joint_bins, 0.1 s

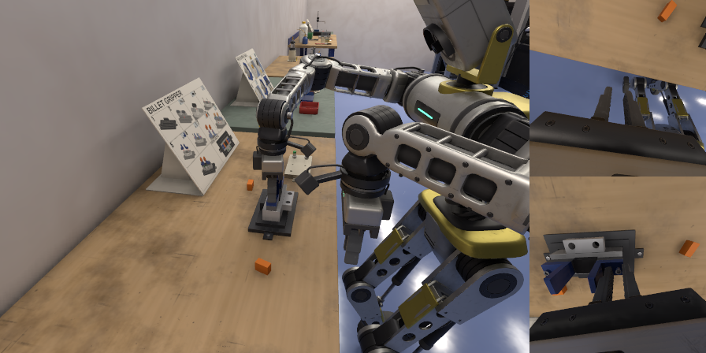R joints 100 4 -102 77 -78 82 -110, 460 35 93, 0 0 -100, -1 100 0, 17. L joints 118 76 -106 127 -78 95 40, 330 300 152, 0 0 -100, -17 -99 0, 21. Torso joints 380. Base. Camera 466 697 507, 1 -88 -48, -100 -2 0

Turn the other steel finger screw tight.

126 129 131 128 125 130 87 39 128 128 128 128 128 128 128 49 128 128 128 128
